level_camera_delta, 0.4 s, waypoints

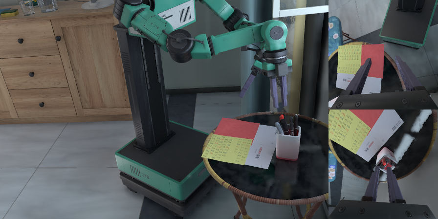R 308 580 989, 7 98 -20, 98 -3 18, 18. L 233 649 1218, -51 86 -7, 29 24 93, 63. Camera 763, -6 49 87, 99 12 0

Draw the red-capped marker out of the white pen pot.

R510515497505540497503
